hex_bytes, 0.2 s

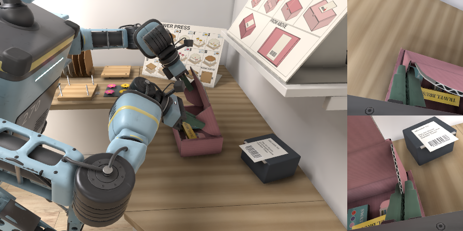R 87 403 607, 85 52 9, 9 3 -100, 2. L 64 367 793, 54 83 11, 24 -2 -97, 2. Base. Camera 517, 1 53 85, 100 -2 0

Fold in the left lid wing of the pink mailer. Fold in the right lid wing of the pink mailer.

7BD8A187386399F7EBFFC78489C8428179A27B0FF4800800800
